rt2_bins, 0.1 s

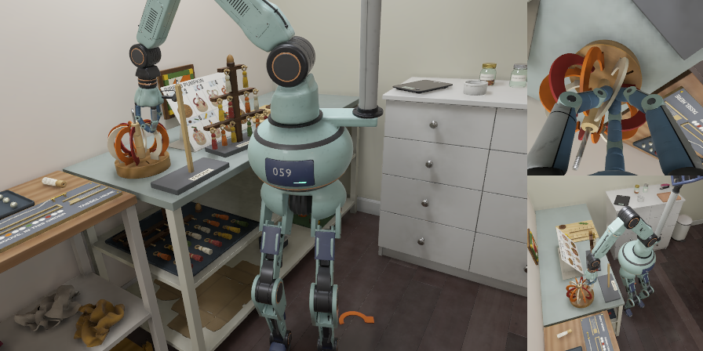R -47 -513 922, -6 -17 -98, 99 -16 -3, 1, tips 0 -11 146, 5 3 146, -7 3 146. Base. Camera 1084 255 1283, -87 -29 -40, -28 96 -7

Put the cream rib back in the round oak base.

0 128 128 126 128 128 128 242 128 128 128 128 128 128 128 128 128 128 128 128
